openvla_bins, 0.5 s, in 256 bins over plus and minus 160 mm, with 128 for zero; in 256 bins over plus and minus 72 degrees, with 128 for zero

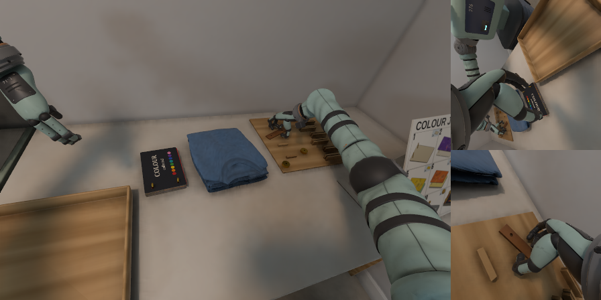R 197 -64 759, -12 73 67, -63 -58 51, 21, tips 13 16 90, 14 63 91, 5 36 62. L -319 -46 391, 1 35 94, -64 -71 28, 56, tips 12 -5 104, 18 -74 105, 4 -74 105. Base. Head -24 26. Camera 453, 13 -72 -68

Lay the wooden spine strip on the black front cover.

128 130 130 128 128 128 45 129 133 128 128 125 128 128 128 128 128 128 128 128 128 128 178 128 128 128 128 128 128 128 128 128 128 128 128 128 128
